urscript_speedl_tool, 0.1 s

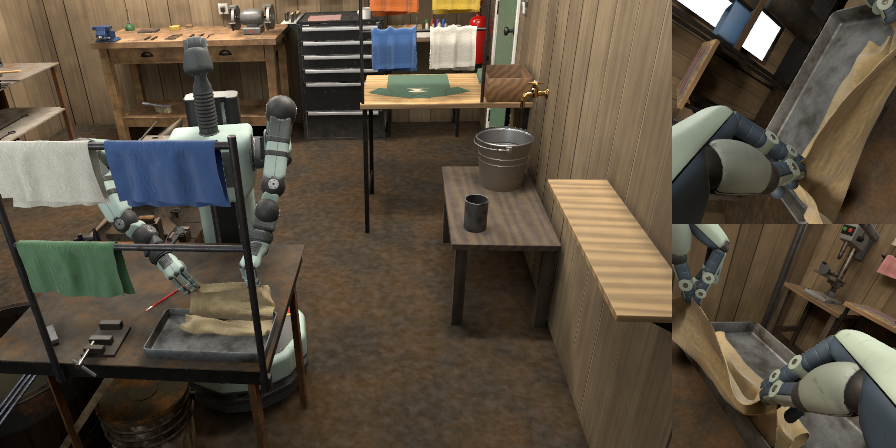R -434 902 1341, 56 83 -6, 34 -29 -89, 0, tips 14 39 105, 19 44 106, 5 41 107, -11 38 102. L -271 889 1327, -1 100 -5, 38 5 92, 0, tips 14 -40 104, 18 -46 107, 5 -36 104, -10 -38 102. Base. Camera 1724, -2 47 88, 100 4 0

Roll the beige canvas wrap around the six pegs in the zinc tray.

speedl(in_tool([-0.024, 0.059, -0.026, 0.12, 0.14, 0.35]), a=5) # right
rq_move(255) # right
set_thumb([0.000, 0.000, 0.000]) # right
set_index([0.000, 0.000, 0.000]) # right
set_middle([0.000, 0.000, 0.000]) # right
set_ring([0.000, 0.000, 0.000]) # right
speedl(in_tool([-0.024, -0.069, -0.019, -0.12, -0.01, 0.18]), a=5) # left
rq_move(255) # left
set_thumb([0.000, 0.000, 0.000]) # left
set_index([0.000, 0.000, 0.000]) # left
set_middle([0.000, 0.000, 0.000]) # left
set_ring([0.000, 0.000, 0.000]) # left
set_base([0.000, 0.000, 0.00])
